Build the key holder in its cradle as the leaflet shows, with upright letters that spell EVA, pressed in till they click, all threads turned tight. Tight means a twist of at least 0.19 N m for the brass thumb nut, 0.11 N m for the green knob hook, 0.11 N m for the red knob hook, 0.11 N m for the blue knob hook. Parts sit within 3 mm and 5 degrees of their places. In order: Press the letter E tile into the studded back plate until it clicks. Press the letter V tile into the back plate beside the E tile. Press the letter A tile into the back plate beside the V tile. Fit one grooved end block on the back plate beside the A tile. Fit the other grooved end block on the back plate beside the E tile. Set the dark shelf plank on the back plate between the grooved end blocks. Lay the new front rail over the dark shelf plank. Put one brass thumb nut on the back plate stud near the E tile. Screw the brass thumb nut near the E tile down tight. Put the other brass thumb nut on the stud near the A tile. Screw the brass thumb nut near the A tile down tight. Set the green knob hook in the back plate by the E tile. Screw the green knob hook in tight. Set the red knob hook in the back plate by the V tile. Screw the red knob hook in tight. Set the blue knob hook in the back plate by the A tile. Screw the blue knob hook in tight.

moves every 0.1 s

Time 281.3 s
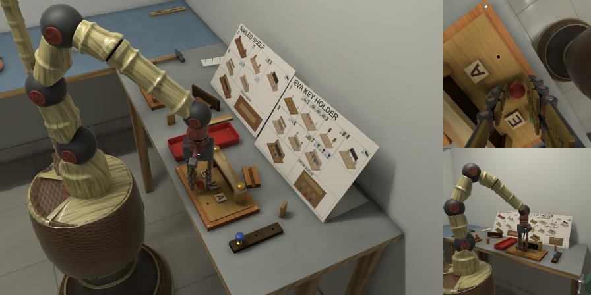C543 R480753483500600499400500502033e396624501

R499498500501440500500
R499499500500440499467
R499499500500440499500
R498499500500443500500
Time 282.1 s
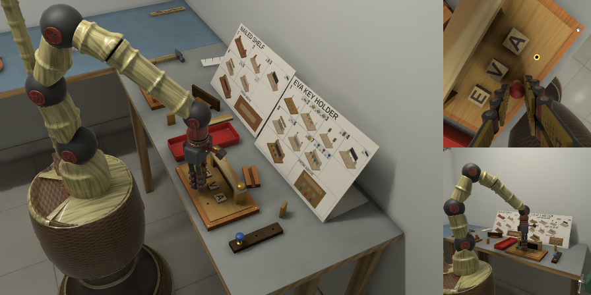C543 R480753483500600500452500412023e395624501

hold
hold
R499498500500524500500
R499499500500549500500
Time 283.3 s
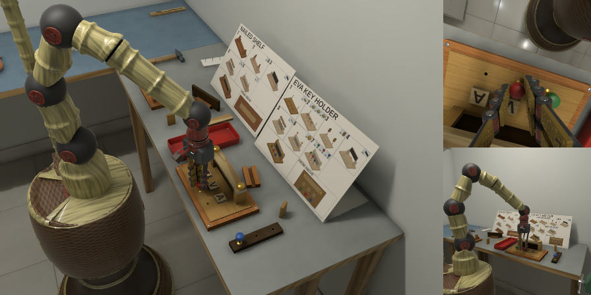C543 R480753483500600500438500579023e396624501

R499499500500560500500
R499499500500558500500
R499499500500545500500
R499499500500530500500
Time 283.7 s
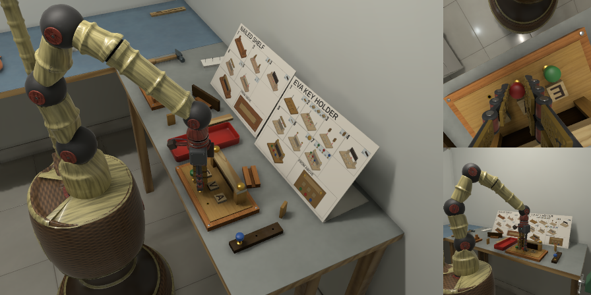C543 R480753483500600500506500600023e396624501

R499499500500521500500
R499499500500520500500
R499499500500520500500
R499499500500522500500
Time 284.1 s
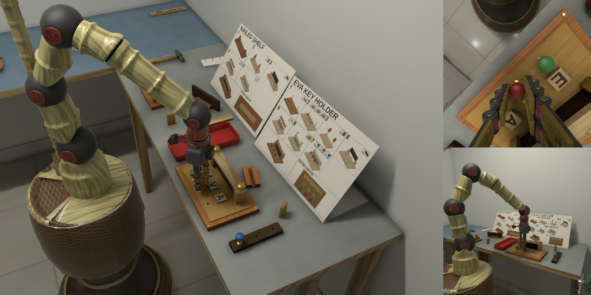C543 R480753483500600500532500595023e396624501

R499499500500536500500
R499499500500551500500
R499499500500558500500
R499499500500560500500
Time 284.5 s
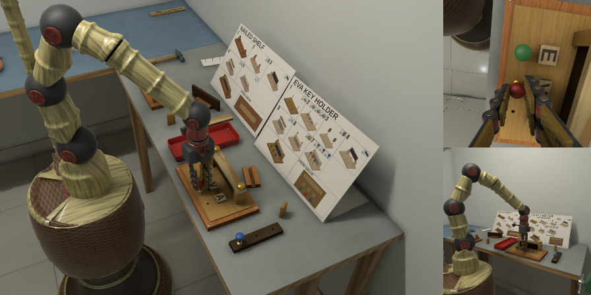C543 R480753483500600501588500547023e395624501

R499499499500561500500
R499499499500561500500
R499499499500560501500
R499499499500560501500
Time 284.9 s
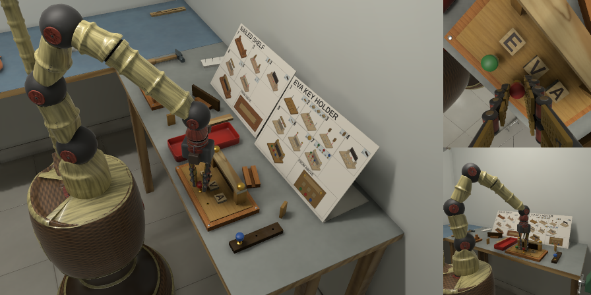C543 R480753483501600500596500472023e395624501

R499499499500560501500
R499499499500560501510
R499499499500561501500
R499499499500553501500
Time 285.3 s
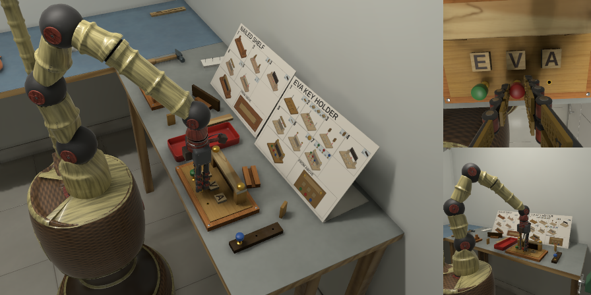C543 R480753483501600500540500408023e395624501

R499498499500512500500
R499498499500467500500
R499498500500444500500
R499499501500440500500
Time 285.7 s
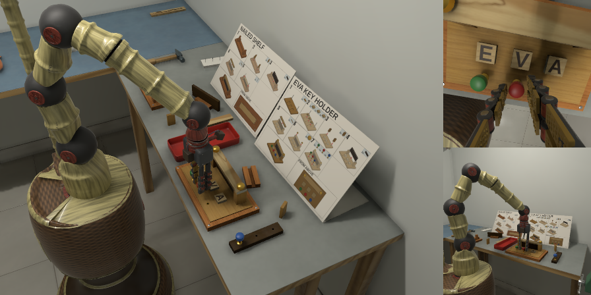C543 R480753483500600500560500420033e395624501

R499499501500440500500
R499498500500440500500
R499498500500439500500
R499498500500439500500
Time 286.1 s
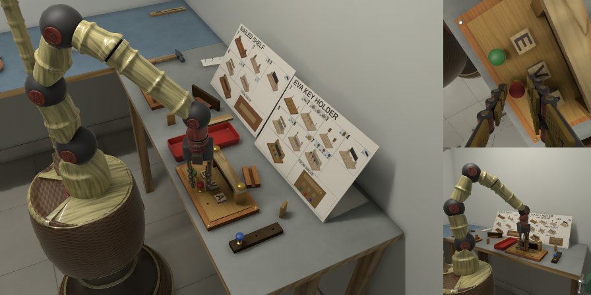C543 R480753483500600500600500506033e395624501

R499499500500440500500
R499499500500440500500
R499499500500440500500
R499498500500440500500
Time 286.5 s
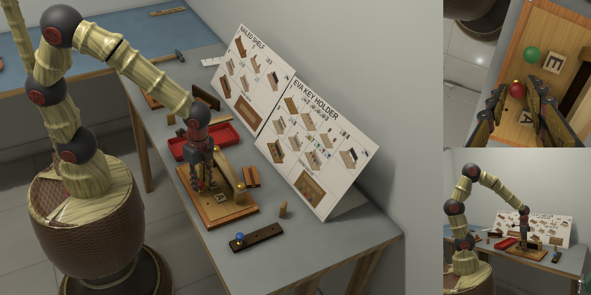C543 R480753483500600500560500580033e395624501

R499498500500440500500
R499498500500439500500
R499499500500439500500
R499499500500440500500
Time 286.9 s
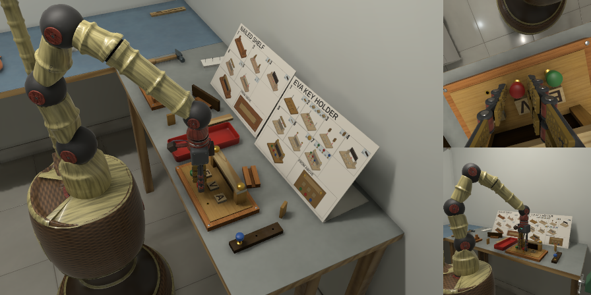C543 R480753483500600500476500597033e395624501

R499499500500440500500
R499498500500440500500
R499498500500440500500
R499498499500440500500
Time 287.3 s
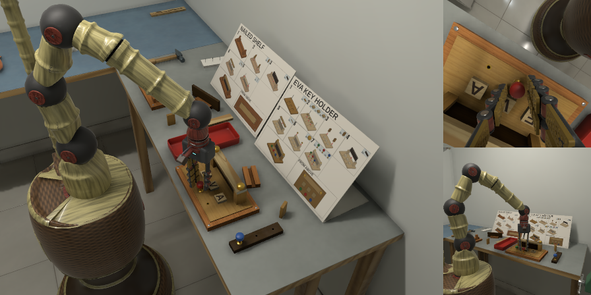C543 R480753483500600500410500545033e396624501

R499499499500439500500
R499499500500439500500
R499499501500440500500
R498498500501440500467
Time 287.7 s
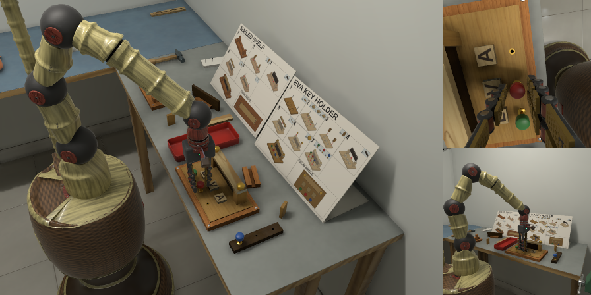C543 R480753483500600499408499460033e396624501

R498498500501440500500
R499498500500444499500
R499499500500464499500
R499499500500486500500
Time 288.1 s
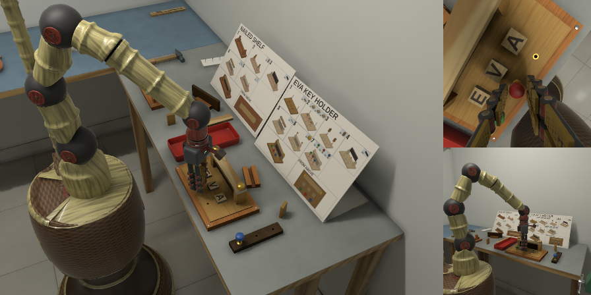C543 R480753483500600500450500414031e395624501

hold
hold
hold
hold
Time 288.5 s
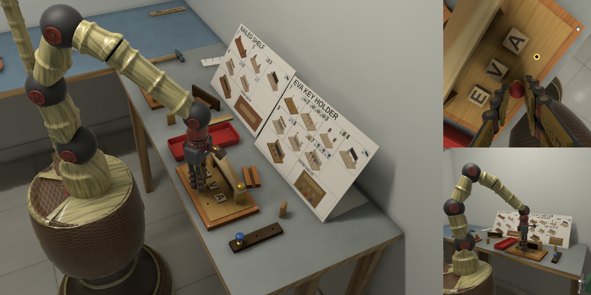C543 R480753483500600500451500413023e395624501

R499498499500524500500
R499499499500548500500
R499499499500560500500
R499499499499561500500
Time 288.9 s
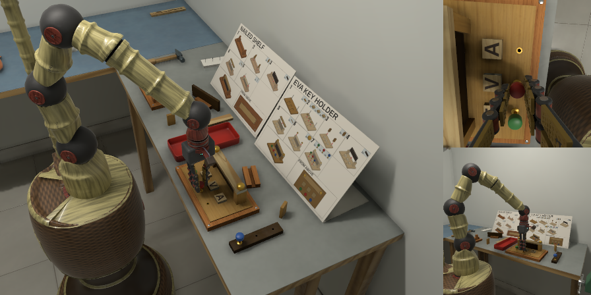C543 R480753483500600500408500461022e395624501

R499499499499561500500
R499499499500561500500
R499499499500561500500
R499499499500561501500
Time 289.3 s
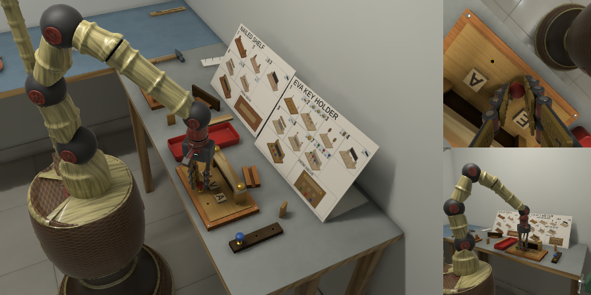C543 R480753483500600500411500545022e395624501

R499499499500561500500
R499499499500561500500
R499499500500561500500
R499499500500561501500
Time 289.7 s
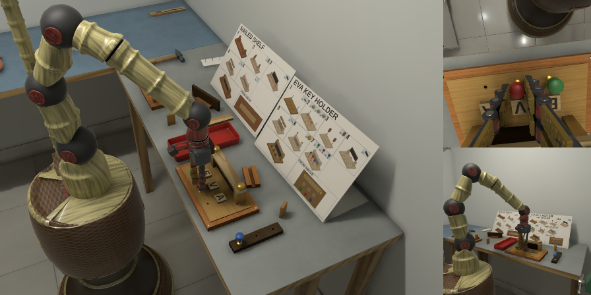C543 R480753483500600500478500598022e396624501

R499499500500560501500
R499499500500560500500
R499499500500560500500
R499499500500558500500
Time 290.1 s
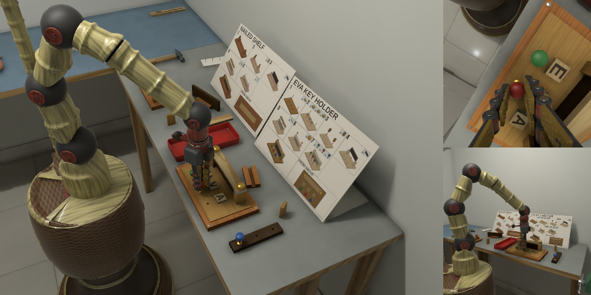C543 R480753483500600500560500580022e396624501

R499499500500545500500
R499499500500495500500
R499499500500479500500
hold
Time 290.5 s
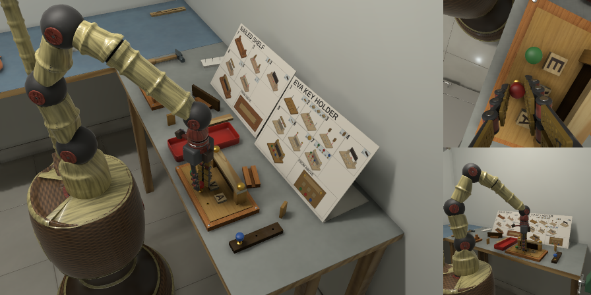C543 R480753483500600501565500576023e396624501

hold
hold
R500498500500507500500
R500498501499514499500
R500498501499518499500
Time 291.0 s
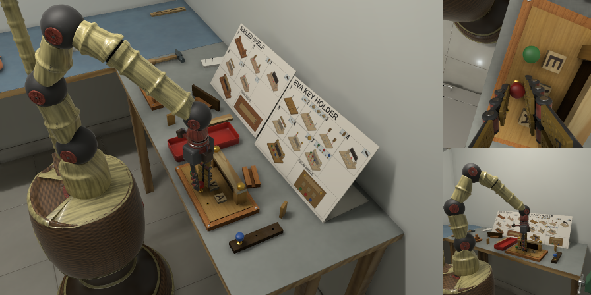C543 R480753483500600501569500572023e396624501

R500498500500518500500
R500498500500518500500
R500498500500517500500
R500498500500512499500
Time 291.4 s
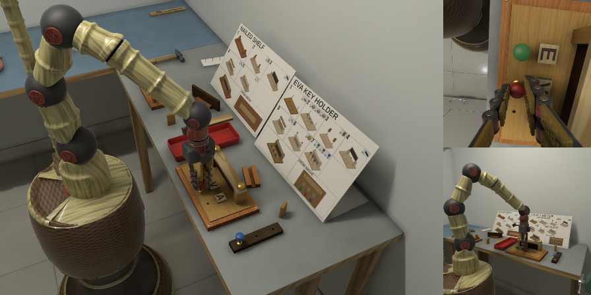C543 R480753483500600500586500551023e396624501

hold
hold
R500497500500501500515
hold
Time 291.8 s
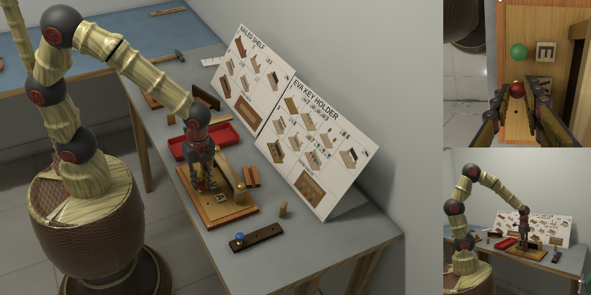C543 R480753483500600500588500547022e396624501

hold
hold
hold
hold
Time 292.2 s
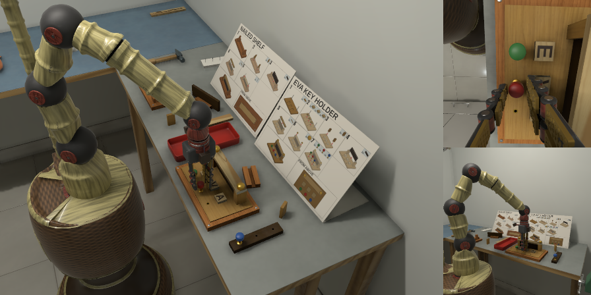C543 R481753484500600500589500546035e396624501

R498499500
hold
hold
hold
R499488500500500500506
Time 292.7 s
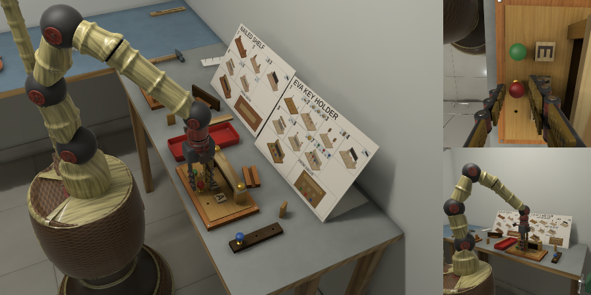C543 R481753484500600500589500546038e396624501

R501477498499498498500
R508473487497491490500
R515478476495484483500
R521485467491479478500
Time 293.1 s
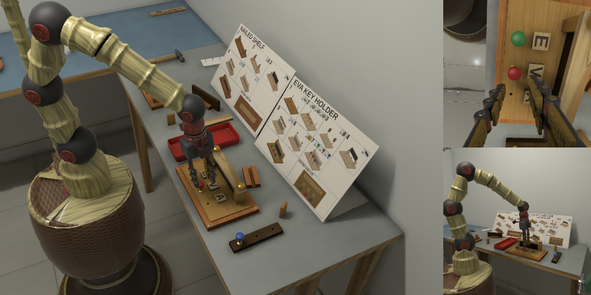C543 R483745480509600498584494554038e387622503

R524490462487477476500
R526494459483475480500
R527495456481475485500
R529498454481475493500
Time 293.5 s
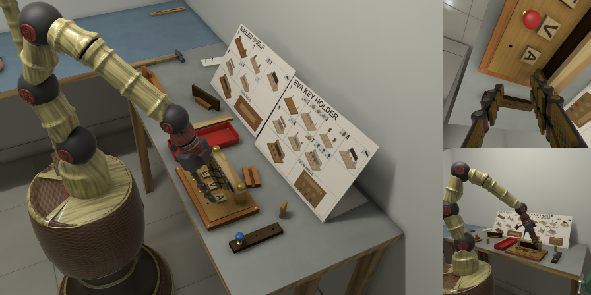C543 R495741462542590487553487584044e383623504

R528500452482475501500
R527502454488476511500
R524505457494477521500
R520507463502481527500
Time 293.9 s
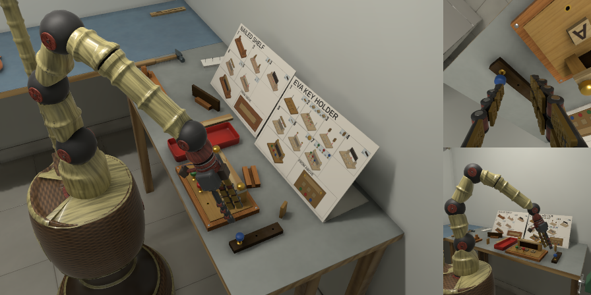C543 R506742443534593486521507598044e401626494

R515509471507486529500
R509510481507491524500
R504511490505496516500
R500506497503499508500
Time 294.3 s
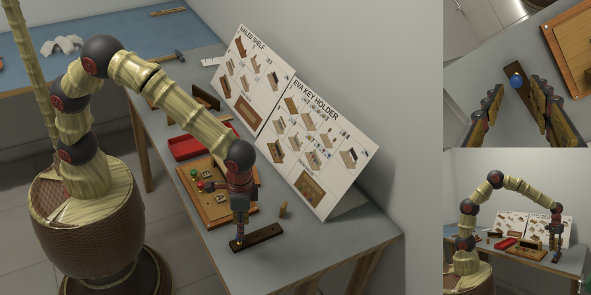C543 R511748433502600499504501600044e424634480

hold
hold
hold
hold
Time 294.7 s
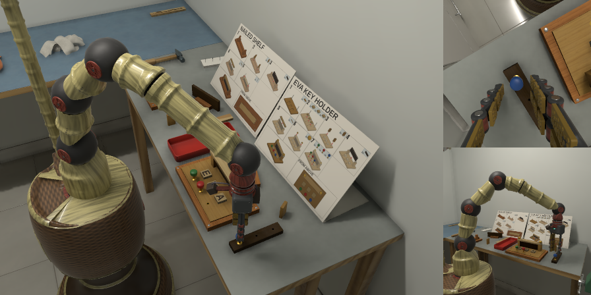C543 R510748433500600500504500600044e426635479

hold
R500498500
R500498501
hold
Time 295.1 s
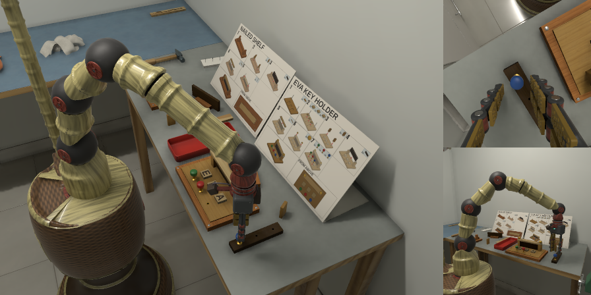C543 R511748433500600500504500600044e426635479

Re498510502
hold
R498499500500498500500
R499502500500494500500
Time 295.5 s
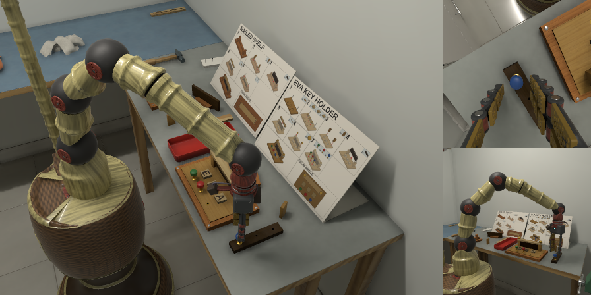C543 R511748433500600500503500600044e426636479

R500504500500489500500
R499504501500484499500
R498504501500481499500
R497505500500480500500
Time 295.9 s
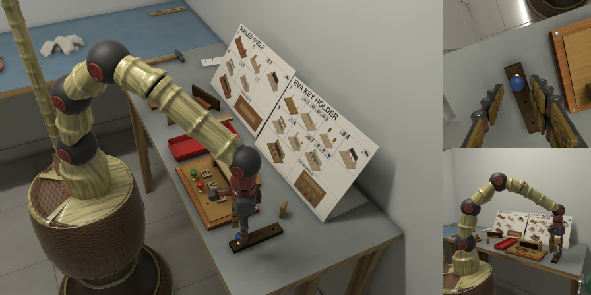C543 R511751433500600500486500599044e426636479

R497508500500484500500
R498511500500492500500
R498509501500498500460
R499503501499500500460
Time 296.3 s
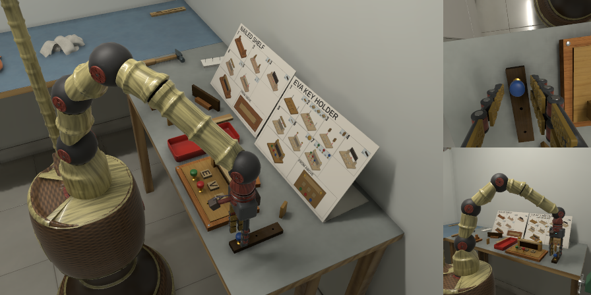C543 R511755433500600501468499595044e428638478

R499499501499500499460
Re499509500
R498498500
R498497500500500500460
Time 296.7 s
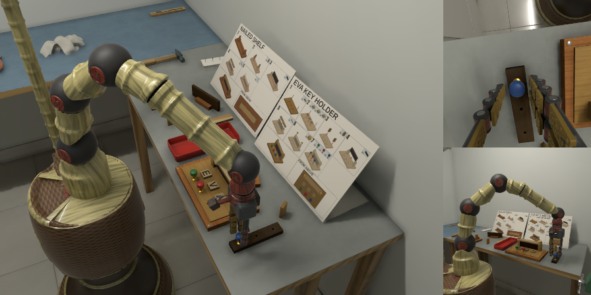C543 R511756433500600500468500595039e427638479

R499498500500500500464
hold
hold
hold
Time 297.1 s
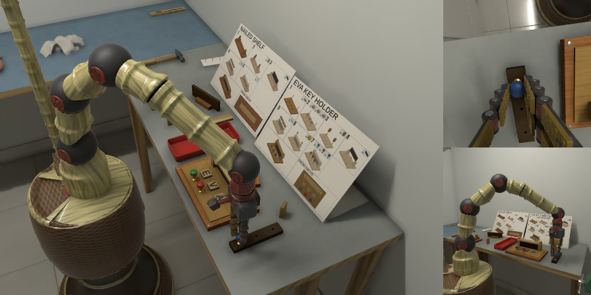C543 R511755433500600500468500595023e427638478

hold
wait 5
R498498501
hold
Re502506499
